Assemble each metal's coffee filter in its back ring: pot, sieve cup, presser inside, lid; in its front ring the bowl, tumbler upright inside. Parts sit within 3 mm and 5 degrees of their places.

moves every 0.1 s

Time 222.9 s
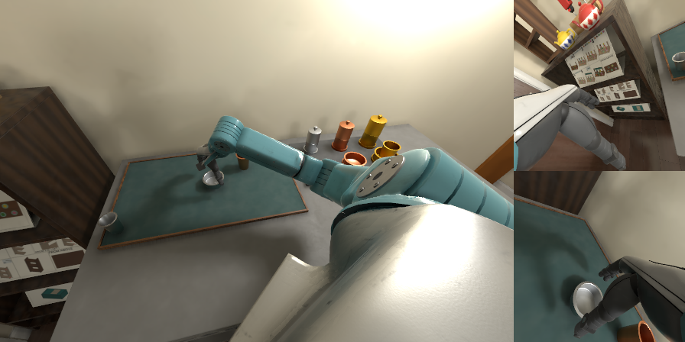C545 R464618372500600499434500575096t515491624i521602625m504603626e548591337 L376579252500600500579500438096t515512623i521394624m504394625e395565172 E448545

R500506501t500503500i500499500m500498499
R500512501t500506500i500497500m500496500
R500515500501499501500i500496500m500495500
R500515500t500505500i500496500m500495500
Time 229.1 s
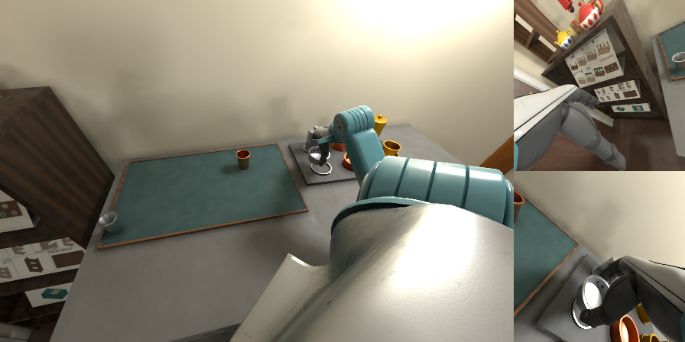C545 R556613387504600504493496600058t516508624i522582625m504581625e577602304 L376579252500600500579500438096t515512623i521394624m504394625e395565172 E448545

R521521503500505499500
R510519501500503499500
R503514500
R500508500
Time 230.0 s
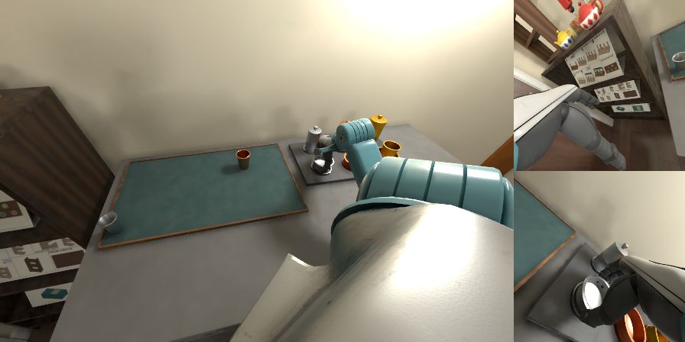C545 R560621388505600504497497600058t517508624i522582625m504581625e577604299 L376579252500600500579500438096t515512623i521394624m504394625e395565172 E448545

R501504502
R501504501t499516499m500493499
R500505500
R500505500
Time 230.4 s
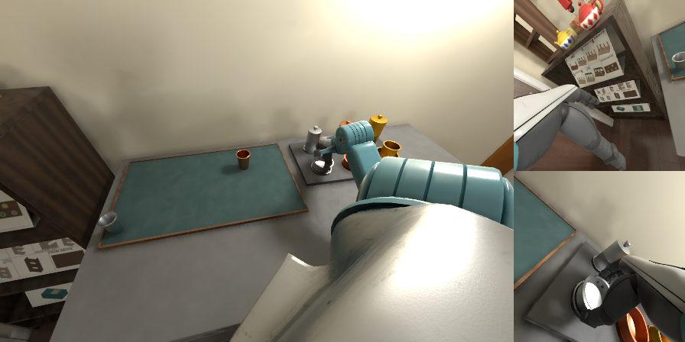C545 R560622388505600504497497600058t516509624i522582625m504581625e577604299 L376579252500600500579500438096t515512623i521394624m504394625e395565172 E448545

R500505500
R500505500
R500504500
hold
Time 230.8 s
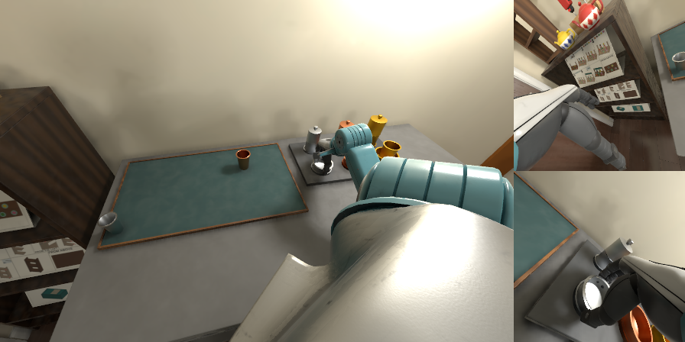C545 R560624388505600504497497600058t515509624i522582625m504581626e576604298 L376579252500600500579500438096t515512623i521394624m504394625e395565172 E448545

hold
R500501500500498500500t501512500i499492500m500494499
R500501500500496500500t500504500i500497500m500498500
Rt500499500i500501500m500501500
Rt500499500i500501500m500502500
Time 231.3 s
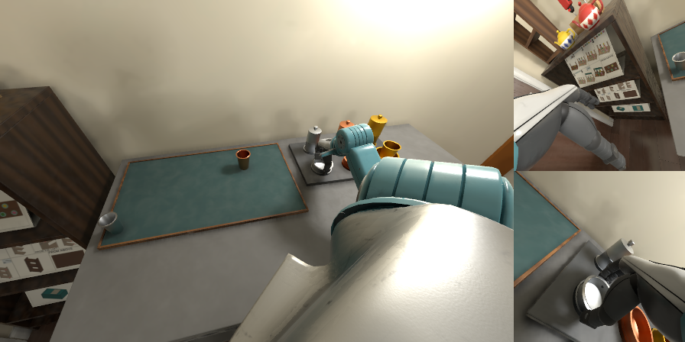C545 R560624388505600504493497600060t515507624i522583625m504581626e577604298 L376579252500600500579500438096t515512623i521394624m504394625e395565172 E448545

Rt500499500i500502500m500503500
Rt500499500i500502500m500503500
R500500500t500495500i500507500m500507500
Rt500489500i500511500m500512500
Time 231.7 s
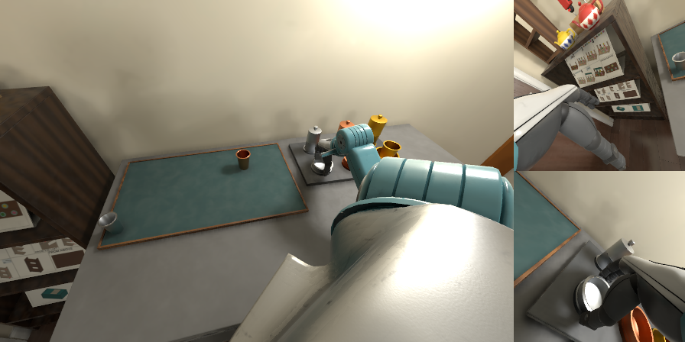C545 R560625388505600504493497600064t515505624i522585625m504584625e577604298 L376579252500600500579500438096t515512623i521394624m504394625e395565172 E448545

R500499500t500485499i499512500m500515500
R500498500t500492500i499509500
R500495500t500498500
R500490500i500502500
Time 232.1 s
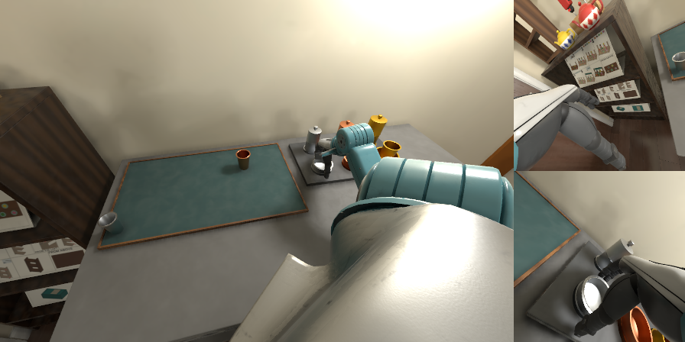C545 R560624388505600504493497600092t515492624i521599625m504600626e577604298 L376579252500600500579500438096t515512623i521394624m504394625e395565172 E448545

R500483500
R500478500
R500478500
R500482500
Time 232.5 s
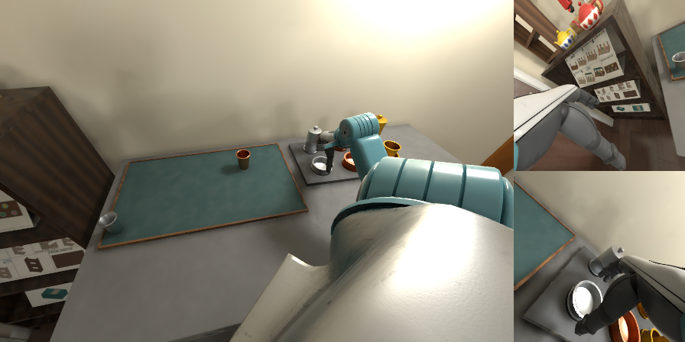C545 R560616388505600504493496600091t515494624i521600625m504600625e579602301 L376579252500600500579500438096t515512623i521394624m504394625e395565172 E448545

R500490500
hold
hold
hold
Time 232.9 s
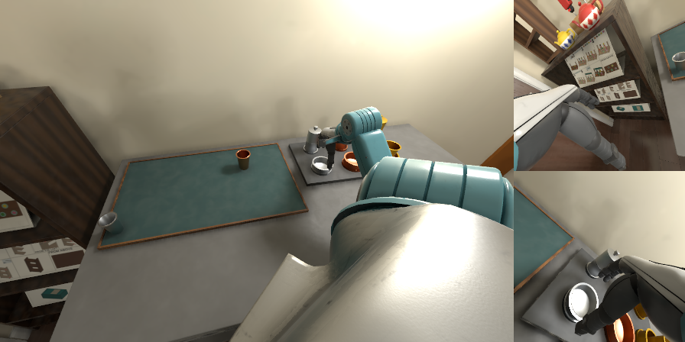C545 R560613388505600504493497600091t515494624i521600625m504600625e579601303 L376579252500600500579500438096t515512623i521394624m504394625e395565172 E448545

R496494501500499500500t500507500i500494500m500495500
R490489501500498500500t500512500i500488500m500489500
R478488501500496500500t500512500i500488500m500488500
R467492502500495501500t500502500i500499500m500499500
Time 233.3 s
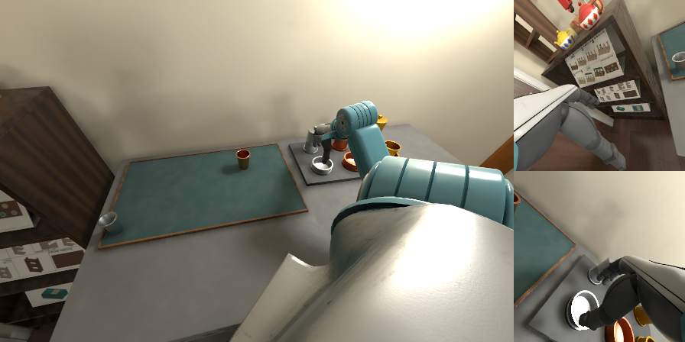C545 R554609388505600504489496599068t515505624i521588625m504589625e579600306 L376579252500600500579500438096t515512623i521394624m504394625e395565172 E448545

R456494503499492501500t500508500i500495500m500497500
R449495503499490501500t500502500i500499500m500499500
R446495503499489501500t500509500i500494500m500496500
R445495503499489501500t500499500i500499500
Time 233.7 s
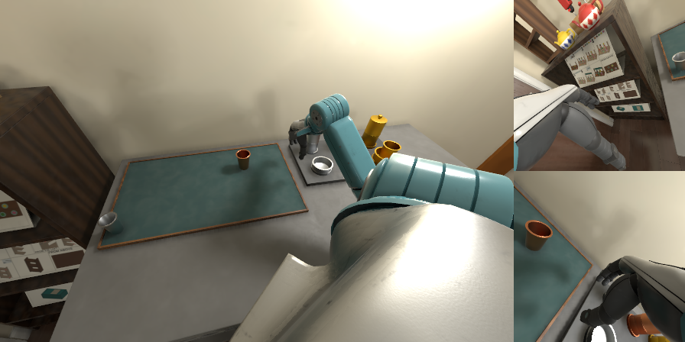C545 R533607390503600503476498597062t515510624i521585626m504588626e574599315 L376579252500600500579500438096t515512623i521394624m504394625e395565172 E448545

R445495503498488501500m500498500
R445495503499488502500i500501500
R446495503499488502500i500501500
R446495503499488502500
